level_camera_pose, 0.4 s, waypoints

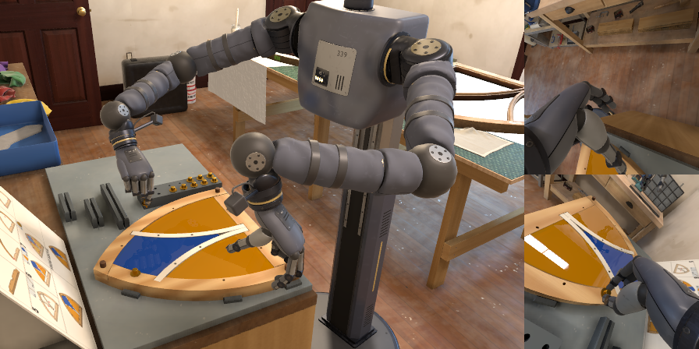R -275 655 1068, 3 100 -3, 57 -4 -82, 1, tips 15 35 124, 16 57 125, 6 45 63, -10 42 56, -22 42 51. L 23 561 675, -32 94 10, -90 -34 29, 84, tips 3 25 116, 21 -73 126, 2 -74 126, -10 -40 67, -22 -39 60. Base. Camera 761, 2 47 88, 100 -3 0
R431664517503600497557496418001t500500500i500500500m500500500r500500500l500500500 L506640419468594510410466529084t500500500i500500500m500500500r500500500l500500500 B500500500

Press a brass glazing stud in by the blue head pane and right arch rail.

R423665490502600497535496406000t502511497i502490496l501499500 L506640419468594510410466529083t499500499l500500499
